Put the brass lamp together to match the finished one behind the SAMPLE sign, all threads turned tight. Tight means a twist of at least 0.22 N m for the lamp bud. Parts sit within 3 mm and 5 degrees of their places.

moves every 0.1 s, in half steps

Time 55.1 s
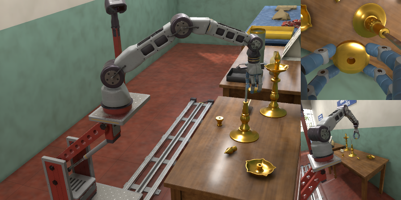C524 R623691686505600500495500600041t519471647i518529647m482527647r482474647e529602687

R493462560500494500500
R492462570
R492470574500496500500
R492480568500494500500
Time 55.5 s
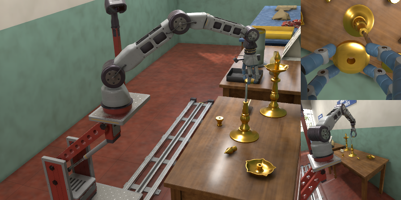C524 R621684700505600500491500600041t519471647i518529647m482527647r482474647e527598693

R494496550500494500500
R495508532
R499514514502498500500
R500516504
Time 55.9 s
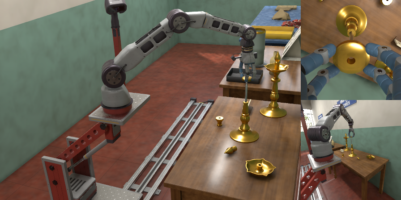C524 R620685708505600501488500599041t519471647i518529647m482527647r482474647e526598697

R500520500
R500526500
R500532500
R498536500500500498500
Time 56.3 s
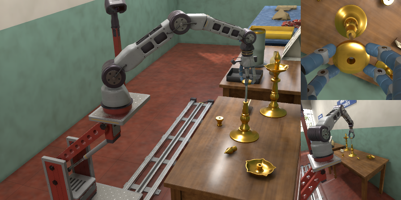C524 R620691708505600501488499599041t519471647i518529647m482527647r482474647e527600697

R498538500501500494500t500513497m500482495r500518494
R498536500501500486500
R498536500502500478500
R496534498503500470500
